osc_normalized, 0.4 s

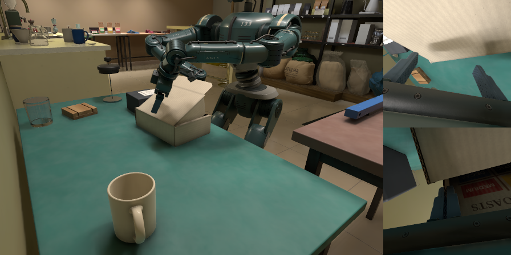R 472 -76 103, 96 -3 -27, 4 100 4, 3. L 593 28 134, -1 -54 -84, 66 62 -41, 100. Base. Camera 1094 720 397, -64 -65 -40, -72 70 2

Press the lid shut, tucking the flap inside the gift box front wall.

[-0.004, 0.003, -0.007, -0.001, -0.015, -0.002, 0.75, 0.050, -0.150, -0.184, 0.000, 0.080, -0.083, -0.81, 0.000, 0.000, 0.000]
